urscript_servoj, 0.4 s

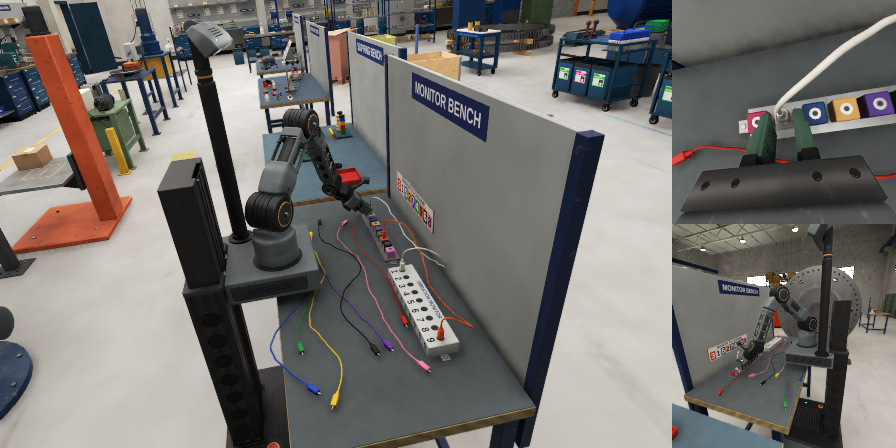R joints -54 44 111 83 -36 -36, 437 338 65, 71 -1 -71, -1 -100 0, 24. Torso joints 573. Base. Camera 103 -1137 853, 12 86 -49, 98 -18 -8
servoj([-0.9460, 0.7690, 1.9376, 1.4457, -0.6225, -0.6358])
rq_move(191)
set_torso([0.573])
set_base([0.000, 0.000, 0.0000])

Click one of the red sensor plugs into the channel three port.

servoj([-0.9480, 0.7110, 1.9965, 1.4257, -0.6083, -0.6357])
set_base([0.000, 0.000, 0.0001])
